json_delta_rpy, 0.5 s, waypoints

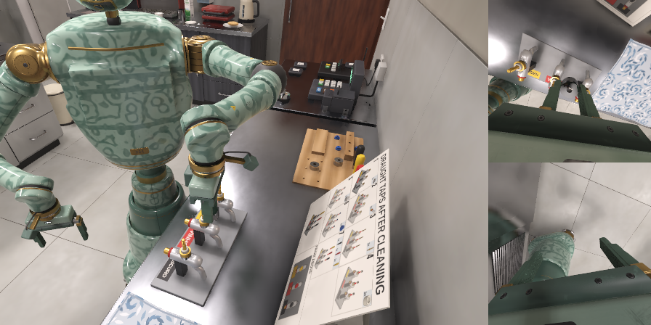R 327 -250 822, 0 0 -100, 0 -100 0, 110. L 553 184 1089, 0 -1 -100, 93 -38 0, 32. Base. Camera 987 142 1561, -76 20 -61, 24 97 2

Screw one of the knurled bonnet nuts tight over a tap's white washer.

{"right": {"position": {"x": -0.2, "y": 0.1, "z": 0.1}, "rotation": {"roll": 0.1, "pitch": 0.0, "yaw": 0.0}}, "left": {"position": {"x": 36.1, "y": -67.3, "z": -10.2}, "rotation": {"roll": -0.4, "pitch": -0.6, "yaw": 9.2}, "grip": 0.22}}
